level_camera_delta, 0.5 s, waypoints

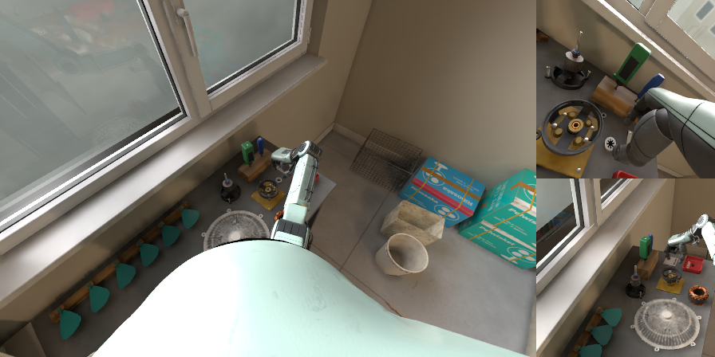R 53 835 604, -2 100 0, -66 -1 75, 26, tips 19 25 149, 19 87 150, 8 52 89, -13 49 79. Base. Head -8 56. Camera 935, 0 83 56, 100 0 0

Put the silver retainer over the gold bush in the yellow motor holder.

R514541520501505499499t500500500i500500501m500501500r500500499 E499500
